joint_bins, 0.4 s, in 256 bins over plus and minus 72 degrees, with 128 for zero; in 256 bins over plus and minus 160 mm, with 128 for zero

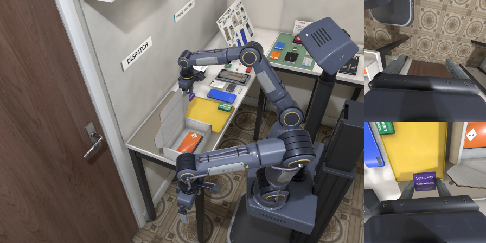R joints -14 40 -15 64 -11 78 9, 579 -211 133, 0 0 -100, 7 100 0, 55. L joints 25 -7 -1 100 -19 78 -23, 305 422 195, 0 0 -100, 0 100 0, 110. Torso joints 412. Base. Camera 60 906 1137, 33 -64 -70, -92 -39 -7

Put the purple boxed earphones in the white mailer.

120 112 127 150 125 124 134 122 128 128 128 128 128 128 128 255 128 128 128 128
